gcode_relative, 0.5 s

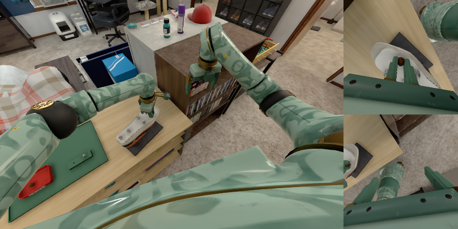R 441 -269 313, 0 0 -100, 0 -100 0, 110. L 474 -33 171, 0 0 -100, -88 48 0, 15. Base. Camera 91 -22 711, 53 -17 -83, -31 -95 0

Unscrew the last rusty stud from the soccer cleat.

T2 G91 G1 X0.3 Y-1.1 Z0.1 A0.0 B-0.2 C60.4 S0.2
